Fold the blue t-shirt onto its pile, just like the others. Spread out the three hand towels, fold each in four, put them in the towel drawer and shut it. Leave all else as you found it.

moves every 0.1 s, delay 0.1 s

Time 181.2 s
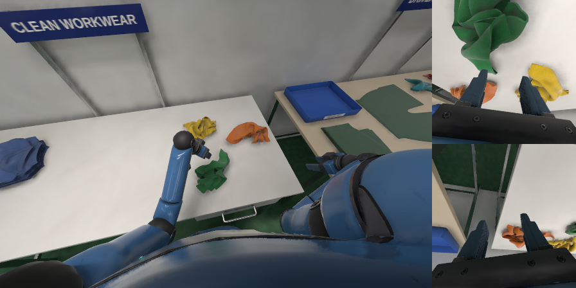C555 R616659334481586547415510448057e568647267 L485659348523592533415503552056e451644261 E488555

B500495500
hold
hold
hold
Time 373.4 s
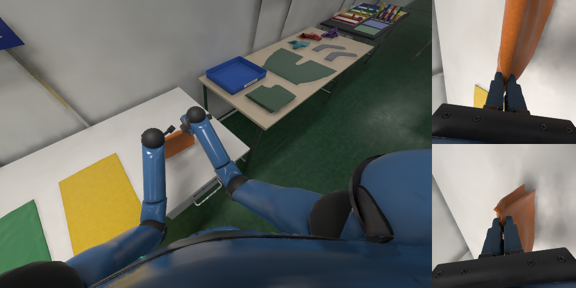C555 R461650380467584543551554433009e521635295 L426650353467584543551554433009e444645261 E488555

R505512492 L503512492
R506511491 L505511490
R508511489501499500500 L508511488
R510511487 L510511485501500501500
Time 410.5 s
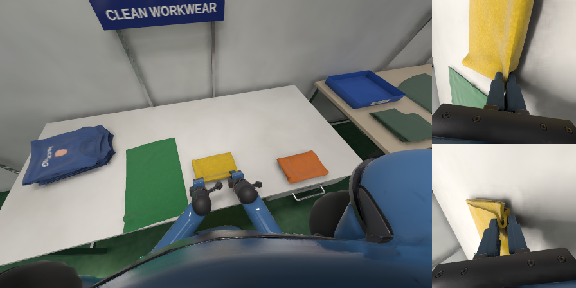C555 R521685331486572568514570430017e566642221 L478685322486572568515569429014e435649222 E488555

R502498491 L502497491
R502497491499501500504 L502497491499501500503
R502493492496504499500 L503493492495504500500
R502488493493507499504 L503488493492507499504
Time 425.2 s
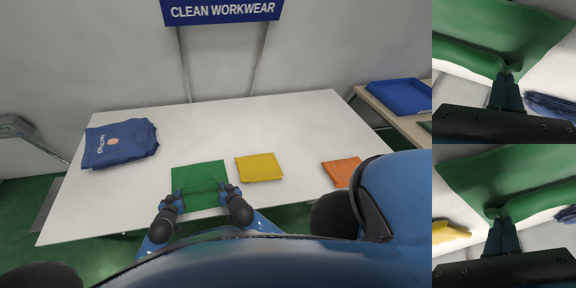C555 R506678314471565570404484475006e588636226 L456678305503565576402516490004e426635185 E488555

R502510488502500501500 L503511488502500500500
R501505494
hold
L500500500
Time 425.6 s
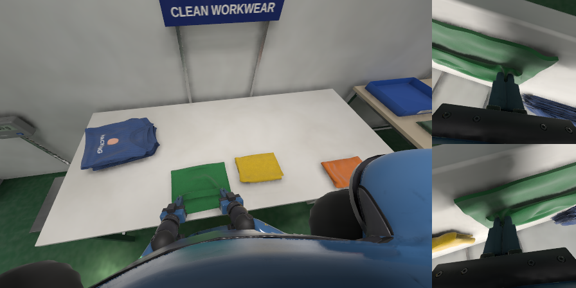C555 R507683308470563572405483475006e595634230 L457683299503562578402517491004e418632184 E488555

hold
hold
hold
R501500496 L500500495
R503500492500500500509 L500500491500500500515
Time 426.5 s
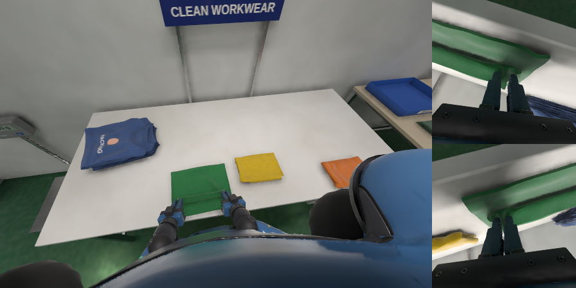C555 R510682306470564571405483475017e598632230 L455682296503564577402517490014e417630182 E488555

R506495495496500499500 L496496493497501500500
R506495495496500499505 L496495494496500499506
R505493496495500499500 L497493495495500500500
R503491497494500498506 L499491496493500500505
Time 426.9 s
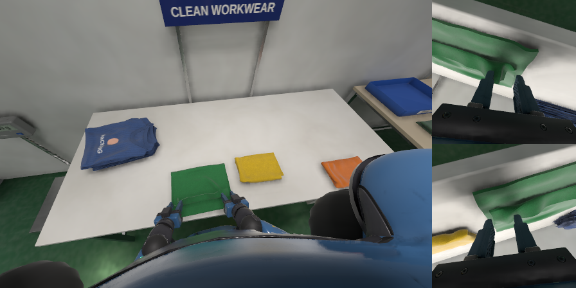C555 R512680303471569567404483476035e600630228 L453680293504568573402517489035e421628177 E488555

R502491498493500497500 L499490496492500500500
R502490498493500497505 L499490497492500500505
R502489497493500497500 L499490497493500500500
R502490497493499497500 L499490497493500500500
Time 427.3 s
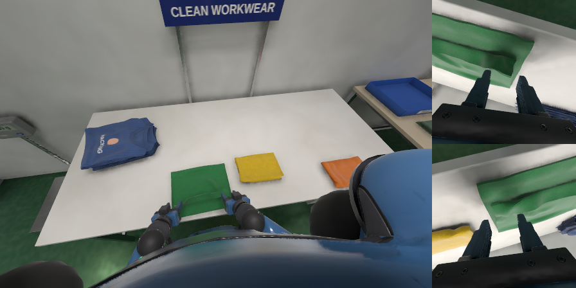C555 R513676302474576559404484478046e596631223 L453676291504576565402516488045e425629177 E488555

L499494498
L500498499
R500499500
hold
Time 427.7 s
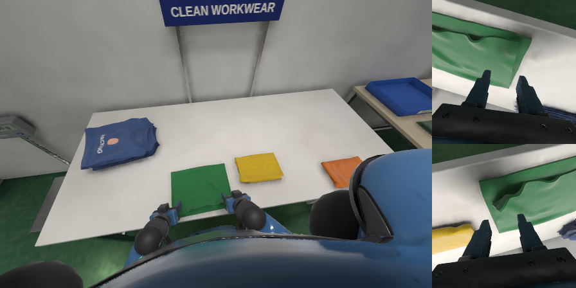C555 R514674302475580555404485478046e592632221 L453674290504579561402515487045e428631178 E488555

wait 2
B500499500
B498493499
B495482497
B492472496
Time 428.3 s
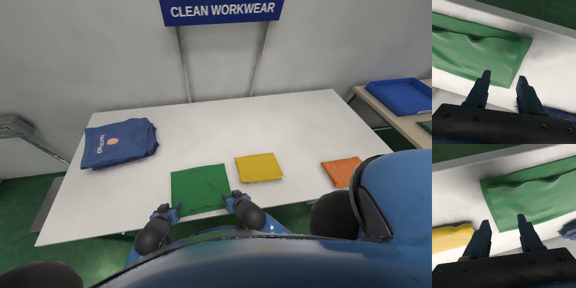C555 R514674302475580555404486478046e593632221 L453674290504579561402515487045e428631178 E488555

B490465495
B489462494
B490462494
R499500500 B491467495
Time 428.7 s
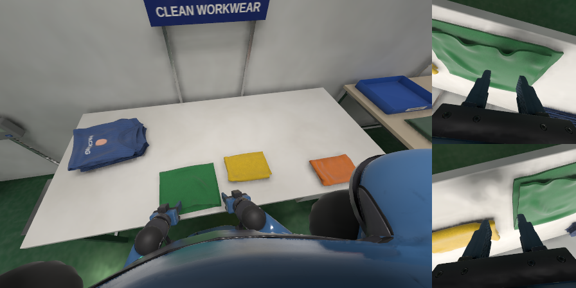C555 R514674302475580555404485478046e592632221 L452674291504579561402515487045e427631178 E488555

B493475496
B496485498
hold
hold
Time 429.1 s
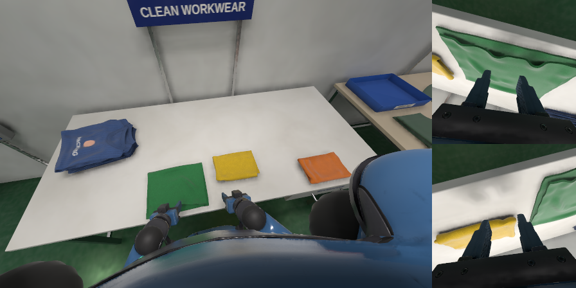C555 R513674302475580555404485478046e592632221 L452674291504579561402514487045e427631178 E488555

R495500504497500498500 L497501500498500500500 B500500500
R492500510495500497503 L499501500496500500503
R489499517494500497500 L501501500495500500500
R484499524493500497500 L500501500494500501500
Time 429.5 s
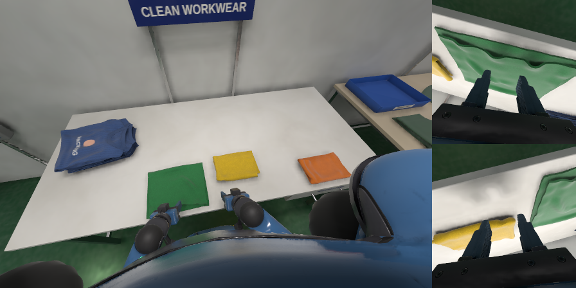C555 R513674304477582552403487478046e588635222 L453674291504581558402514487045e429632180 E488555

R478499531493499497500 L498501501494499501500
R473499535494499497500 L497502501495499500500
R470498536494500497500 L497503502495500500500
R469498536493500497500 L497503501495500500500
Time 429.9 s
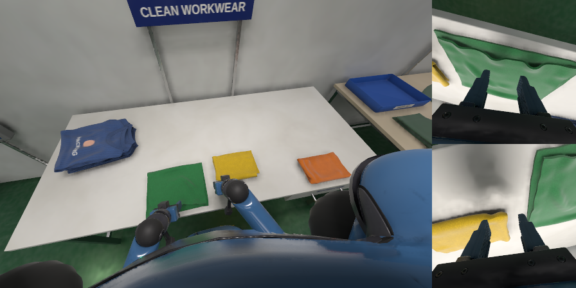C555 R503673316480588543403488478049e566646235 L452674291503586552402512485048e432635183 E488555

R469498534493500497500 L498502502495500501500
R469498531494500497503 L498502502494500501503
R470499525494500497500 L498502502495500500500
R470500518494500497500 L498503502495499500500
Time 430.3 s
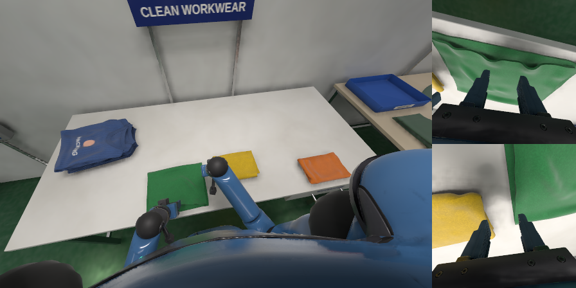C555 R489673332484593534403491479049e547650256 L451676291502590544402510484048e435638188 E488555

R470501512494500497500 L499503502495499501500
R469502507494499497500 L499502502495500501500
R466504505494499497500 L500503502494500500500
R463506504494500497500 L500504503493499500500
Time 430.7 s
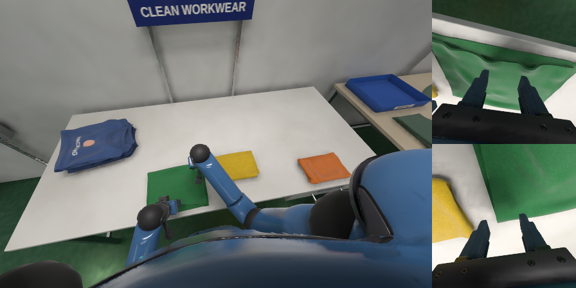C555 R476674338489596525402494480052e534647270 L450677292501593538402508483051e437641193 E488555

R462508503494500497503 L500504504492499501500
R461509502494499498500 L501504504492500501503
R462509502494499498500 L501505505493500500500
R465509501493500497500 L501505505493500500504
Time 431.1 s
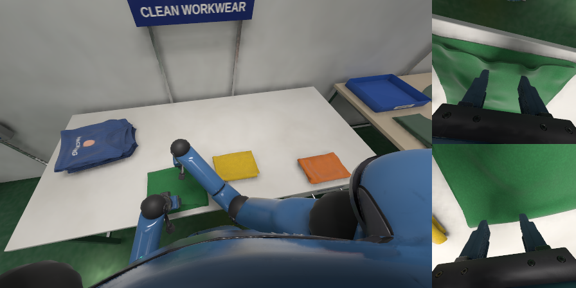C555 R459677340493599516402497480052e520641279 L451679294500596527402505481051e439645202 E488555

R469508500493500497500 L501504504493499501500
R474506500494500498500 L502503503493499501500
R482504499494500498500 L501502502493500500500
R489503498494500498500 L501501501493500500500
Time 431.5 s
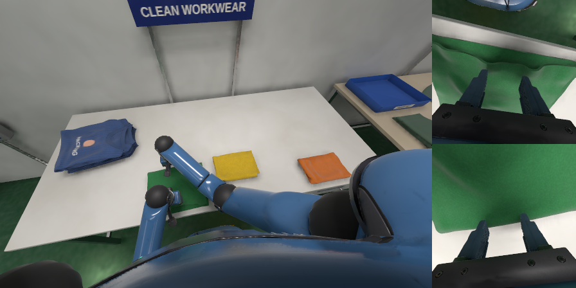C555 R445681340498600505402499480055e508633287 L451681296499599516402502480055e440647211 E488555

R495501499
hold
R500499500500499500500
hold
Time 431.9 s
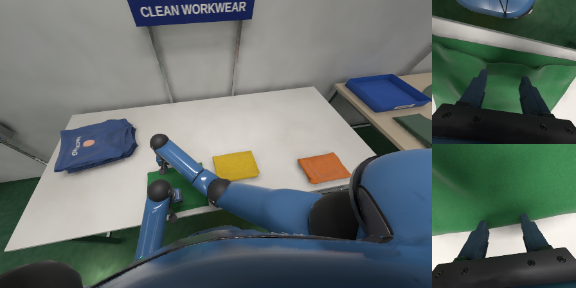C555 R442682340500600500402500480055e504629290 L451681296498599510402501480055e441648215 E488555

hold
R500502500 L500502500
R501505500 L500505500
R502508500 L500508500
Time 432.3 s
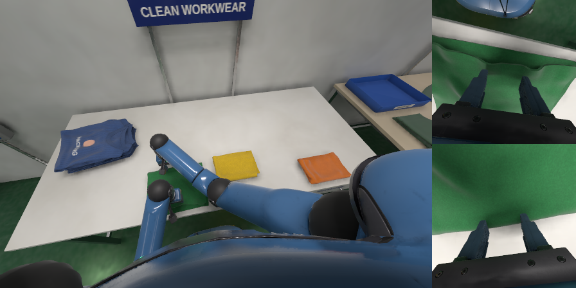C555 R442682340500600500402500479055e504629290 L451682296499599510402501480055e441648215 E488555

R502510500 L500510499
R501511500 L501511499
R501511500 L501511499
R501508500 L500509500
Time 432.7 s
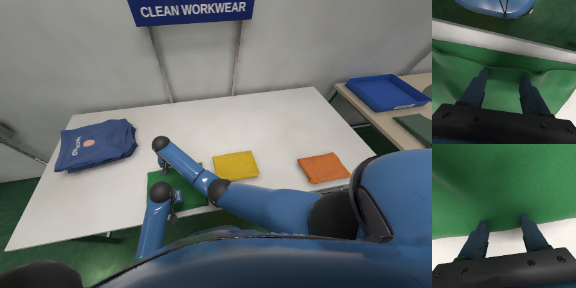C555 R443686340501600500402500479055e504629290 L451686296499599510402501480055e441648213 E488555

R501508500500500500494 L500505500500500500494
R500506501 L500503501
R500503501500500500490 L499503501499500500490
R500503502500500500490 L499502502499500500492
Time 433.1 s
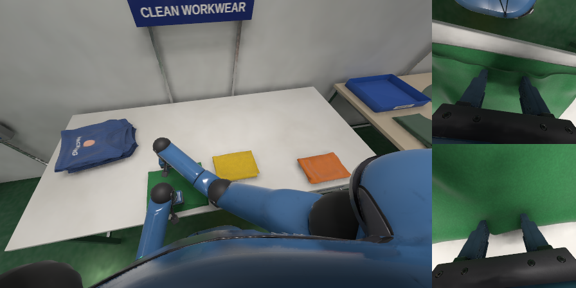C555 R443688340500600500402500479055e504630290 L451688296498599511402501480050e440648213 E488555

R500504502500500500490 L499502502500500500490
R500503502500500500490 L499502502
R500503502500500500490 L499502502500500500492
R500503502500500500492
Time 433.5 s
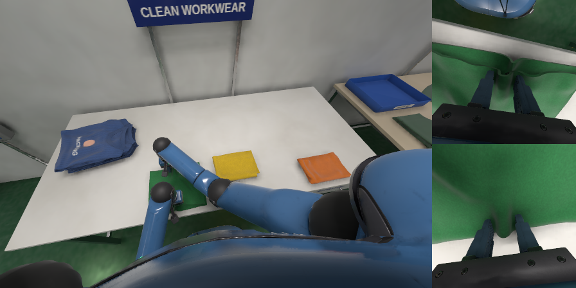C555 R442688341500600500402500479036e504629290 L451688297498599510402500480036e441648214 E488555

R500503503500500500490 L499503502500500500492
R500503502500500500493 L499503503
R500503502500500500490 L499502503500500500492
R500504502
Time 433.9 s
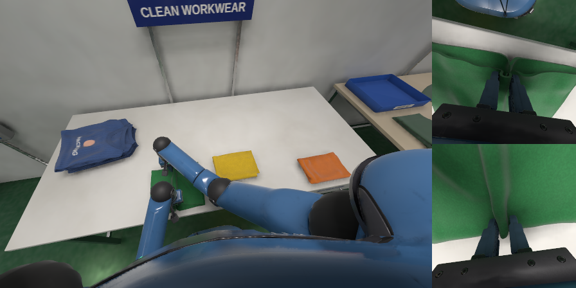C555 R442688341500600500402500479022e504629291 L451688297498599510402501480021e441648215 E488555

R500503503500500500492 L499503502500500500492
R500503503500500500492 L499502503500500500492
R499504503500500500494 L499502503500500500494
R499503503500500500494 L499503503500500500494
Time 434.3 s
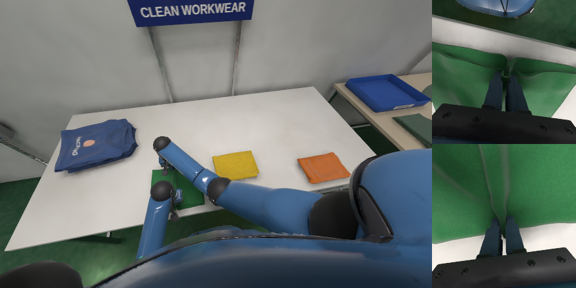C555 R442688342500600500402500479013e504629291 L451688298499599510402501480012e441648215 E488555

R500503502500500500495 L499502502500500500494
R500504502500500500495
hold
hold
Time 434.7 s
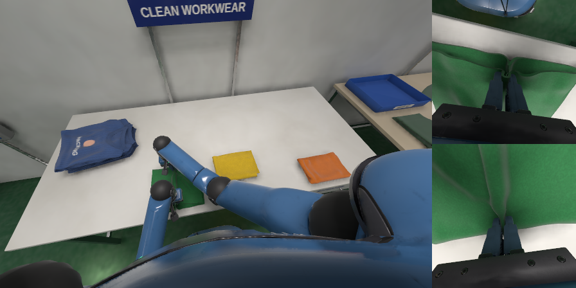C555 R442688342500600500402500479009e503628292 L451688299499599510402501480011e441648216 E488555

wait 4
R500499502500501500500 L500499502498501499500
R500495503500501501500 L500495503496501499500
R501489505500502502500 L500490504499501500500
R503484505499503503500 L500484504503502502500
